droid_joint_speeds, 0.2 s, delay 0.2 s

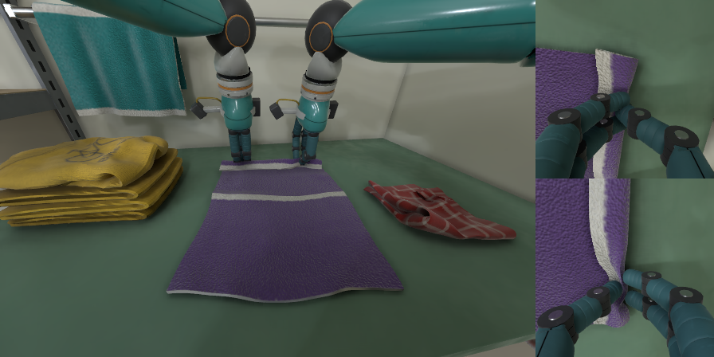R joints 78 33 -61 74 61 -79 47, 606 -83 890, 31 3 -95, 94 12 31, 1, tips 0 -11 147, 12 6 148, -12 7 148. L joints 94 33 -87 73 76 -69 -109, 596 59 896, 31 3 -95, 94 11 31, 0, tips 0 0 145, 12 -3 146, -12 -1 147. Torso joints 482. Base. Head 0 30. Camera 199 0 1062, 87 0 -50, 0 -100 0

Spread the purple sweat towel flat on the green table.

[-0.21, 0.20, -0.06, 0.60, -0.71, 0.20, 0.52, 1.00, 0.000, 0.000, 0.000, 0.000, 0.000, 0.000, 0.000, 0.000, 0.000, 0.01, 0.08, -0.19, 0.56, -0.85, -0.03, 0.80, 1.00, 0.000, 0.068, 0.026, 0.000, -0.037, 0.014, 0.000, -0.058, 0.021, 0.000, 0.000, 0.000, 0.00, 0.00, 0.00]
